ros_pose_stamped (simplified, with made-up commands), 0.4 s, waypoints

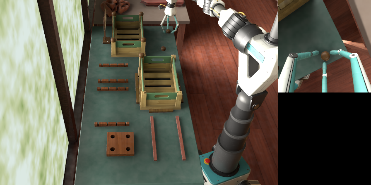R 10 -907 14, 0 0 -100, -98 -20 0, 46, tips 0 -30 199, 26 14 199, -25 14 199. Base. Camera 949 829 1328, -27 -65 -71, -93 36 2
pose: {position: {x: 0.0099, y: -0.9070, z: 0.0140}, orientation: {x: -0.774, y: 0.633, z: 0.000, w: 0.000}}
gripper: {position: 0.0464}
thumb: {thumb_x: 0.0000, thumb_y: -0.0300, thumb_z: 0.1992}
index: {index_x: 0.0259, index_y: 0.0144, index_z: 0.1990}
middle: {middle_x: -0.0254, middle_y: 0.0145, middle_z: 0.1991}
base: {forward: 0.0000, left: 0.0000, turn_left: 0.000}

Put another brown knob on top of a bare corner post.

pose: {position: {x: 0.0106, y: -0.9074, z: 0.0140}, orientation: {x: -0.774, y: 0.633, z: 0.000, w: 0.000}}
gripper: {position: 0.0366}
thumb: {thumb_x: 0.0000, thumb_y: -0.0240, thumb_z: 0.1992}
index: {index_x: 0.0218, index_y: 0.0124, index_z: 0.1990}
middle: {middle_x: -0.0214, middle_y: 0.0125, middle_z: 0.1991}
base: {forward: 0.0001, left: -0.0008, turn_left: 0.000}
